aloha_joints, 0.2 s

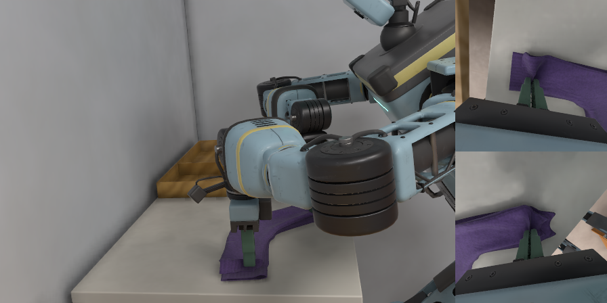R joints 118 16 -92 127 84 -90 163, 323 -19 801, 0 0 -100, -79 -61 0, 2. L joints 117 54 -89 120 85 -88 67, 452 236 802, 1 -1 -100, 3 -100 1, 4. Torso joints 311. Base. Camera 355 1068 1206, 14 -96 -24, -99 -12 -8
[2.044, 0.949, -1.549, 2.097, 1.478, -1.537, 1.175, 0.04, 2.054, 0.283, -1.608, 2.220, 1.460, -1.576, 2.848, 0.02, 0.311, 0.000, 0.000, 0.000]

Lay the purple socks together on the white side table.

[2.044, 0.949, -1.549, 2.097, 1.478, -1.537, 1.176, 0.31, 2.053, 0.284, -1.610, 2.220, 1.456, -1.575, 2.847, 0.30, 0.311, 0.000, 0.000, 0.000]
